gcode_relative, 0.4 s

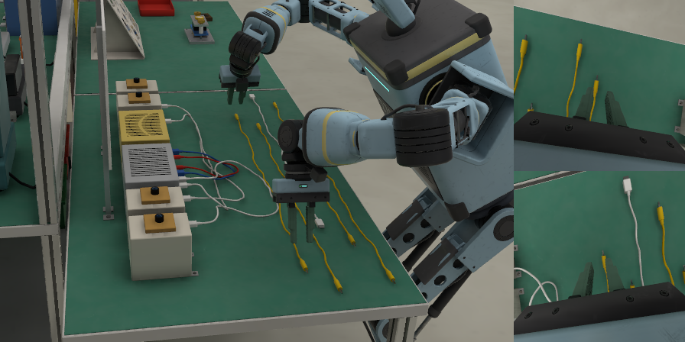R 436 -435 65, 3 -42 -91, -100 -5 -1, 23. L 432 344 65, 2 42 -91, 100 -5 0, 23. Base. Camera 815 1594 868, -20 -87 -45, -98 20 5

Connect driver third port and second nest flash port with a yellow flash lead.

T1 G91 G1 X-6.1 Y0.9 Z-3.2 A0.0 B0.0 C-2.5 S22.6
T2 G91 G1 X-6.2 Y8.3 Z-4.6 A0.2 B0.2 C3.0 S22.6
